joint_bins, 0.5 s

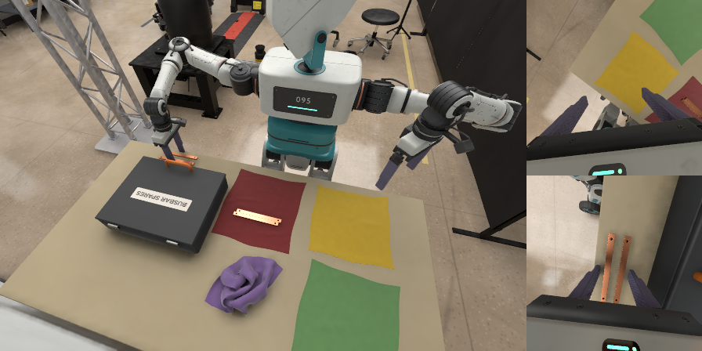R joints 74 113 -85 122 -90 79 -81, 245 -510 16, 0 0 -100, 100 0 0, 66. L joints 114 75 -79 125 117 -113 104, 306 317 217, 0 0 -100, 73 -68 0, 128. Torso joints 329. Base. Camera 822 54 780, -58 -17 -79, -26 97 -2

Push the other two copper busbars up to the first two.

128 127 127 128 127 127 128 119 128 128 128 128 128 128 128 255 128 128 128 128
